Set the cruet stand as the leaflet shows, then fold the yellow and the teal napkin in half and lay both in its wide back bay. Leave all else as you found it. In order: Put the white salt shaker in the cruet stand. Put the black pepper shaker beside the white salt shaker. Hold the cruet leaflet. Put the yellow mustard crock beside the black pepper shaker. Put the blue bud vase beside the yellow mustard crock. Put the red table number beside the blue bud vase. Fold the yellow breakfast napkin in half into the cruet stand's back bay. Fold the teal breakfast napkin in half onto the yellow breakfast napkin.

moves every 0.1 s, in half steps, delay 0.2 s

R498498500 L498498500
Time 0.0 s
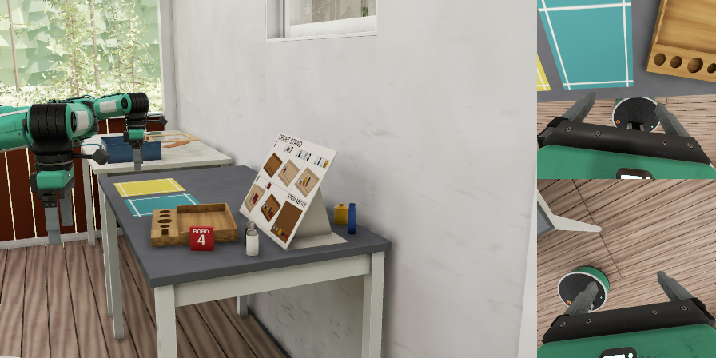C512 R398584516500600500515500401110e378537606 L389591727500600500516500401110e323550793

hold
R496500498500498500500
R494498496500496500500
R490496497500492500500e502510498
R486496495500490500500e504516494
R483496493500486502500e504518494
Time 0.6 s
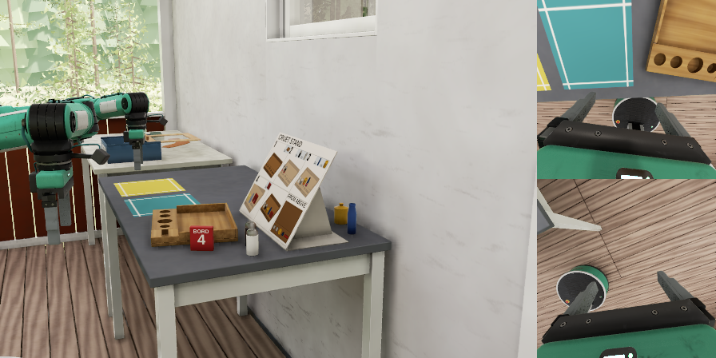C512 R398584515499600500518500402110e378537606 L389591727500600500516500401110e323550793

R481492493500482502500e504518494
R479490494500480500500e504520494
R477488490500478498500e505530488
R479486488500478494500e505536486
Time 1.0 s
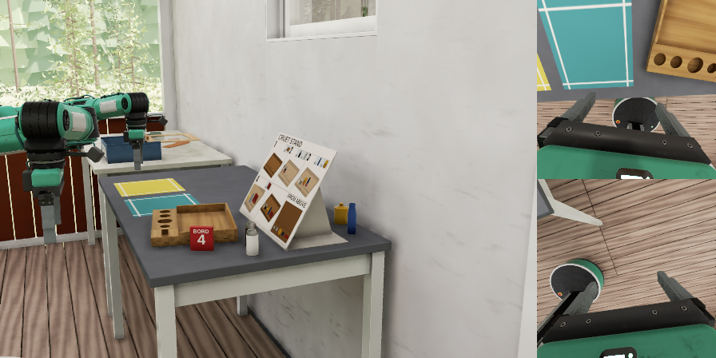C512 R394583514498600500529501404110e379540605 L389591727500600500516500401110e323550793

R486484481497484486500e506544475
R500480476496500476500e506544469
R514478473496514468500e504536472
R522476472497524464500e504530474
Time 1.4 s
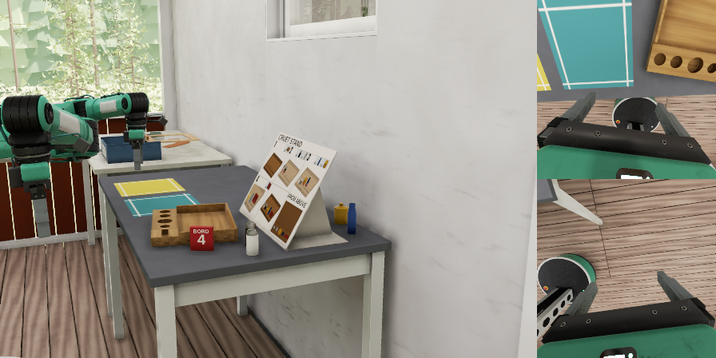C512 R391579511506600499541496409110e380548601 L389591728500600500516500401110e323550793

R528470472499530462500e502526474 Le504506498
R530462470501532458500e500530470
R528454470503530456500e500530470
R526446472504528454500e500528472
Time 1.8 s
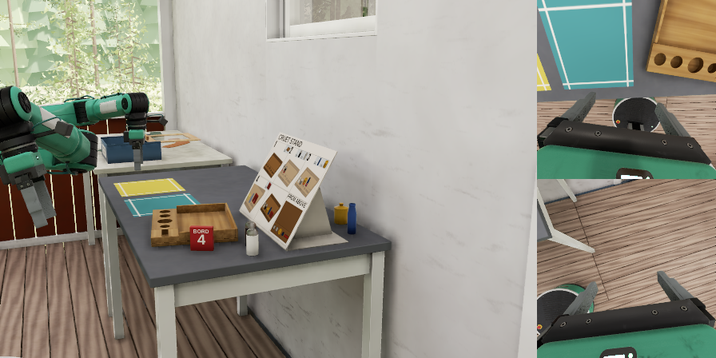C512 R397573505532594493521486403110e381555595 L389591728500600500516500401110e323551793

R527438480504524452500e498532470 L498500500e502500498
R523426484504522452500e496532468
R517422489506516451500e496534468
R514420495506512451500e493536462
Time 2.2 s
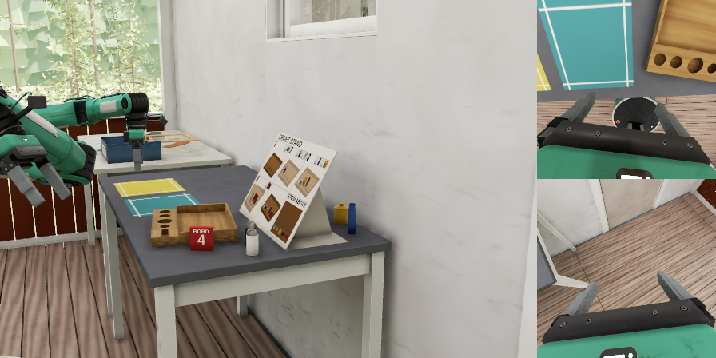C512 R403561499561578486495486401110e381561588 L389591727500600500516500401110e323550793

R506420496503508456500e486554447
R491432489494504468500e476572428
R478458478481502485500e463586411
R478480476472502500500e448594402
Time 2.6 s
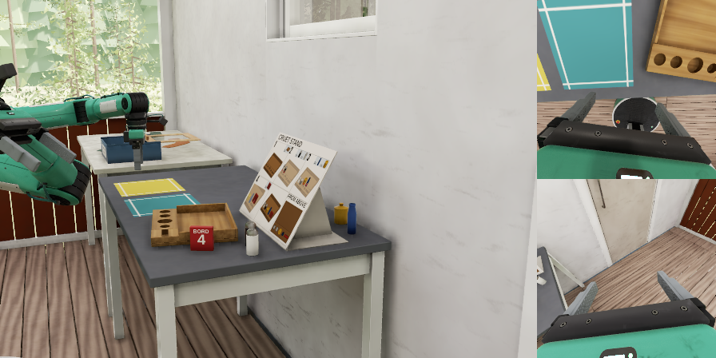C512 R405543497582555481482492402110e379571579 L389591728500600500516499401110e323550793

R485492483468498506500e438590404
R496498498466490507500e431580407
R505504516466482507500e425570414
R513510533469476508500e422562420
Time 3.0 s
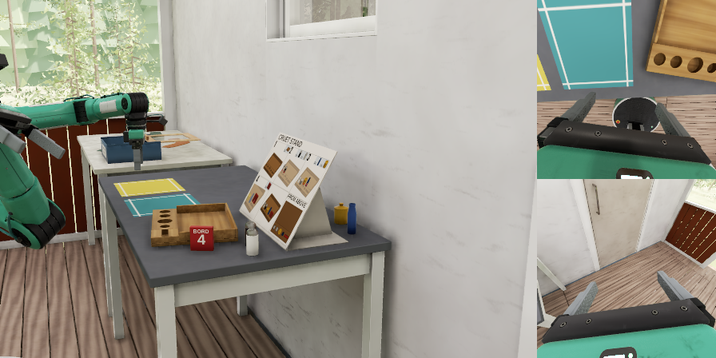C512 R402539493582550470483471406110e368589558 L389591727500600500516500401110e323550793

R518518547473470508500e420550426
R521528561477464510500e416542428
R520538573483462511500e417532434
R515550585487460515500e417524438
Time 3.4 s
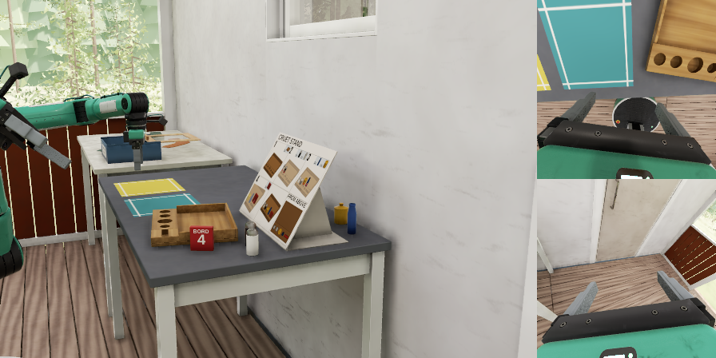C512 R406542502584549475504450414110e351603540 L389591727500600500516500401110e323550793

R507558590491458517500e421514442
R499568592496458520500e423506444
R489576593500460524500e428498447
R479578592504460526500e432492453
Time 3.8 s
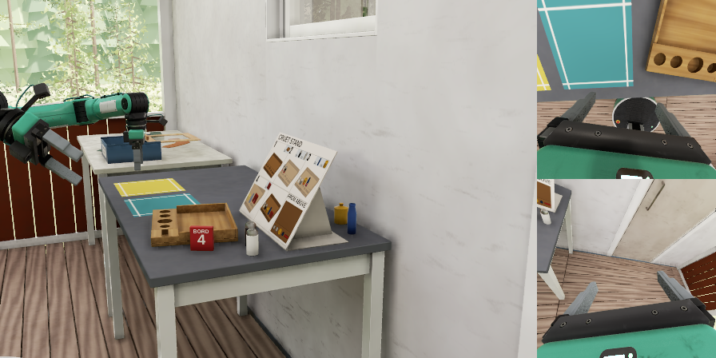C512 R409554521581558496535445424110e333608526 L389591727500600500516500401110e323550793

R469582589506462530500e436486455
R458580581508466531500e443480458
R452578578511470533500e447476462
R445574570511472533500e453474468
